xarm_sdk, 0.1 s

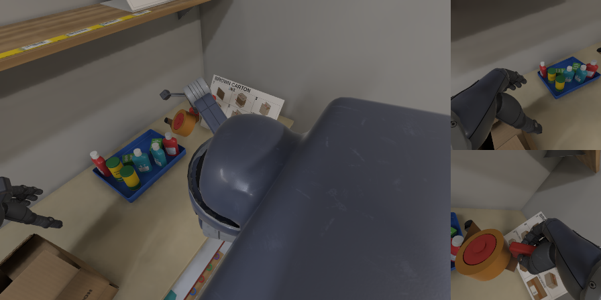R 408 -694 323, 13 -21 -97, 41 -88 24, 16, tips 16 33 123, 20 63 125, 4 64 124, -12 63 121, -27 61 109. L 513 -148 401, -7 -42 -90, -94 34 -9, 91, tips 15 6 125, 21 -100 125, 4 -99 126, -12 -100 122, -28 -100 105. Base. Head -70 47. Camera 61 -77 833, 23 -64 -74, -94 -34 0
right.set_servo_cartesian([407.8, -693.8, 322.6, 165.9, -1.9, 25.3])
right.set_gripper_position(142)
right.move_thumb(15.8, 32.5, 123.1)
right.move_index(19.9, 63.4, 125.0)
right.move_middle(4.1, 63.7, 123.9)
right.move_ring(-12.2, 63.4, 121.2)
right.move_little(-27.3, 61.3, 109.3)
left.set_servo_cartesian([512.6, -148.3, 401.2, -174.6, -24.7, -112.4])
left.set_gripper_position(802)
left.move_thumb(14.7, 6.1, 124.5)
left.move_index(21.5, -99.6, 125.4)
left.move_middle(3.9, -99.4, 125.6)
left.move_ring(-12.4, -100.2, 121.9)
left.move_little(-27.7, -99.7, 104.8)
base.move(0.0, 0.0, 0.0)
head.move(-70.1, 47.3)

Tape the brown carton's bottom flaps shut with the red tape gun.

right.set_servo_cartesian([423.8, -680.9, 340.7, 162.5, -1.3, 34.4])
right.set_gripper_position(9)
right.move_thumb(17.5, 64.5, 107.2)
right.move_index(20.2, 44.1, 117.4)
right.move_middle(4.5, 57.4, 121.8)
right.move_ring(-12.1, 61.2, 120.7)
right.move_little(-27.3, 61.1, 109.2)
left.set_servo_cartesian([513.0, -148.5, 400.5, -174.5, -24.6, -112.4])
left.move_thumb(14.8, 6.6, 124.4)
left.move_middle(4.0, -99.5, 125.6)
left.move_ring(-12.3, -100.3, 121.9)
left.move_little(-27.7, -99.3, 105.4)
